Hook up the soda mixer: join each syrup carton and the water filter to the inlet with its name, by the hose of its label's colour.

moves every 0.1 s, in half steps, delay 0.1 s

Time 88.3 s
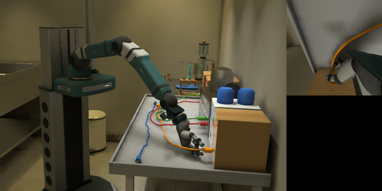C513 R559618534562516424503597524014t516526625i515568625m506543574e476528617

hold
Rt499506500i500495500
hold
Rt500506500i501495500
Rt500506500i500495500
Rt500505500i500495500
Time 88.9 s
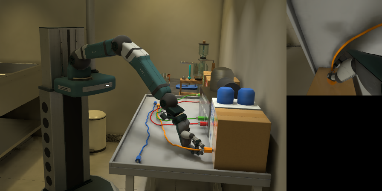C513 R559619534562516424503597524006t515532625i516563626m506543574e476528617

Rt500505500i500495500
Rt500506500
Rt500503499i500496499
Rt501510496i502489496m500500498
Rt501517493i503482493m500500497
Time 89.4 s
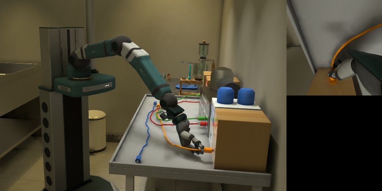C513 R559619534562517424503597524000t515537625i516559626m506543574e476528617

R504500499t502520492i504480492m500500497
R531494495502500500500m500500497
R560488491504500499500m500500497
R543492495m500500497
R514498502496498499500m500500497
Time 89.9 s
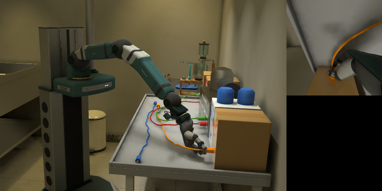C513 R563618533562519423503596526000t520539624i520558625m506543569e477533617

R504502503
R501502504m500500497
hold
R504502503
R502502500t499518493m500501498
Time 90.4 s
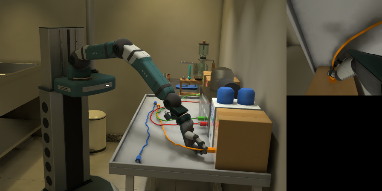C513 R563618534563517424503597525000t518539624i520557625m506543565e477532617

hold
Rt500514494i499486494
R501500506t499503499i499498499m500500501
R498498510t499496501i500506502m500499501
R488494524t500494501i501507502
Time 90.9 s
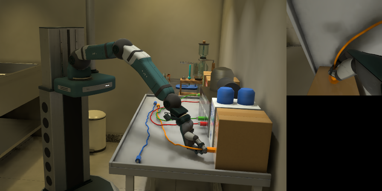C513 R563619533562517424503597525000t518541623i518553624m506544564e477532617

R471486540500500498500t500493501i501508501
R458458548505506493500t498486500i500514500m500500504
R452430545512516486500t497487500i497513499m500500506
R444430532520532477500t498491500i497508500m500500506
R437448516528546466500i497501500m500500505
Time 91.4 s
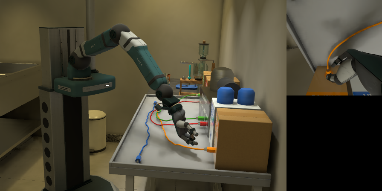C513 R553608543557517420513595529016t516525624i518571625m506543569e473516621

R435472502530552462500t499499500m500500504
R435492491531552460500
R435502486531552460500
R437504486531552458500
R437504486529552458500
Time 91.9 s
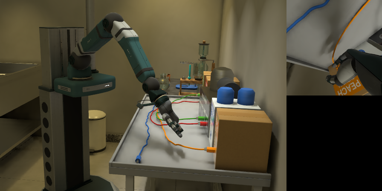C513 R533604541519529406565568534018t515523624i516570625m506543574e464502623

R435504486529552458500
R436504484529552458500
R436502484529550456500
R434506483527550456500
R432512481525548455500
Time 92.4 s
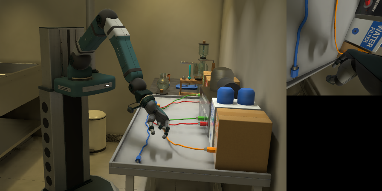C513 R516606538494550413594533512018t515523624i516570625m506543574e459499621

R436526482520542463500
R444538485514532474500
R453540488509522483500
R463536492504514488500
R479522495501508494500
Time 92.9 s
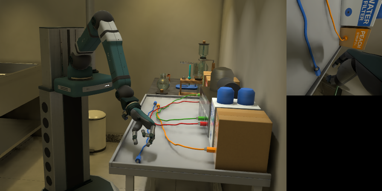C513 R501616535484565426599506484018t515523624i516570625m506543574e454502615

hold
hold
R498500500
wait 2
R499516492500500502500
R499532484
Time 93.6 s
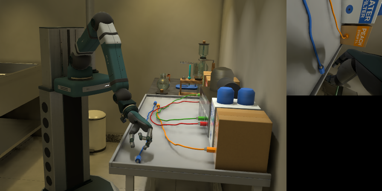C513 R499617534484565426598505483018t515523624i516570625m506543574e454504613

R499540480
R499538482500500502500
R498534486
R500528490500502500500
R501516494
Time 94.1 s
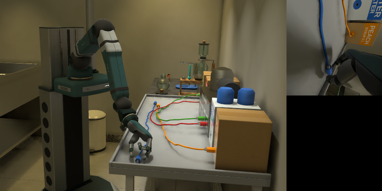C513 R499626530482565426598507482018t515523624i516570625m506543574e455511609

hold
hold
Rt500504500i500496500
hold
Rt500504500i500495500
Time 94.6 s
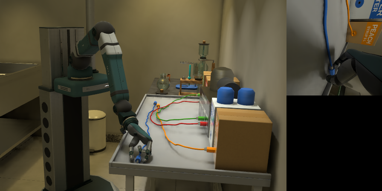C513 R499628529482565426598506482014t515526624i515568625m506543574e456513608

Rt500504500i500495500
Ri500495500
Rt500504500i500495500
Rt500504500i501494500
Rt500506499i501492498
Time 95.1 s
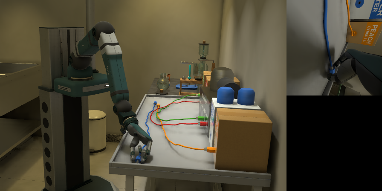C513 R499628529482565426598506482008t515530624i515563626m506543574e456513608

Rt502519493i504480492m500500498
Rt503529487i505471485m500500497
R500496500t502522491i503478490m500500497
R500478502497496504500t502521492i502479491m500500497
R505452505494490509500t503520493i504480492m500500497
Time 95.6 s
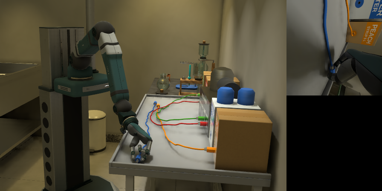C513 R499627529482565426598507482006t515531623i515561625m506543571e456513608

R525442520491478521500t502514496i503486495m500500497
R545444536487468530500m500500497
R556448543484462534500m500500497
R557452548484460534500m500500497
R559458548482458534500t502516495i502484494m500500497
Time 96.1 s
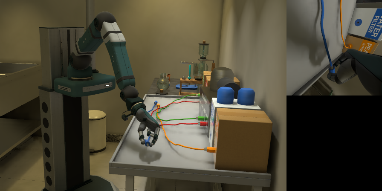C513 R509612537490552415596529506006t515531624i516561625m507543566e457503617

R561466548481458531500m500501498
R558476552481458531500t502520493i502481492m500501498
R556484554481458531500t503523492i503477491
R558494556481458529500t504526490i505475489m500501499
R558500556479456529500t504530487i506472486
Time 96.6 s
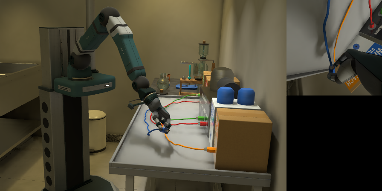C513 R525605550512536407575558532006t516531624i515561625m507545563e461497626

R558510558479456527500t504532485i506469484
R557516560479456527500
R557522560479456527500
R557526562478454525500t504531486i506468484
R559526558478456523500
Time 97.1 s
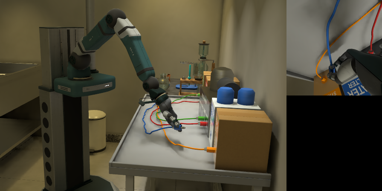C513 R541608566542525413540581543006t516532623i516561625m507545563e468499631

R560526552478456523500
R559530536481464519500
R558532519486472514500
R552530506490480511500
R540524500493486507500t503525490i505474488
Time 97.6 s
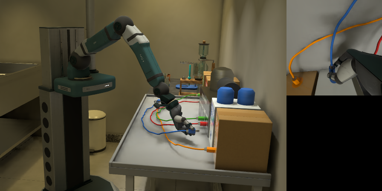C513 R559617576566520428510593536006t516532623i515561625m507545563e478509634

R522514500t502518494i504481492m500500499
Rt501513496i503485495
Ri502485495
hold
R500500500
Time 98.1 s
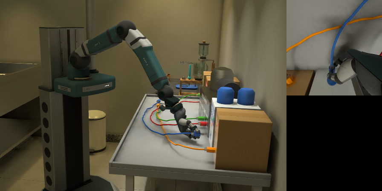C513 R562619576568520429508594534007t516532624i516561625m507545562e479511633

hold
R504500499498498500500
R512500498496496499500
R519500497494494501500
R521500495494494501500
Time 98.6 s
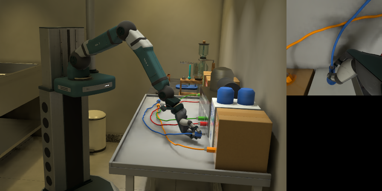C513 R565619575570518431507594532007t516532624i516561625m507545562e480513633

R519500497494494499500
R518500499
R516500499
R514500498502500500500
R512500498
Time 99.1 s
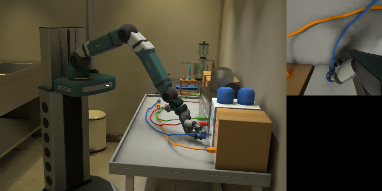C513 R569619574572516432507595530007t516532624i516561625m507545562e481515633

hold
R504498501
Rt501517495i502482493m500500501
Rt502520493i504478491
Rt502524491i504475489
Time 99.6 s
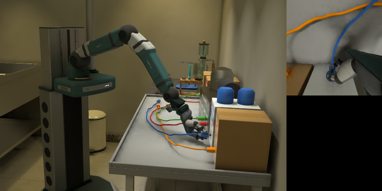C513 R570619574572517432507595531006t516532624i517561625m507545562e482516633

Rt502527489i504472487
Rt502524491i499476489
R504504499t504527489i500473487
R512500498498498500500t505530487i503470485
R519496497t504532485i506469484
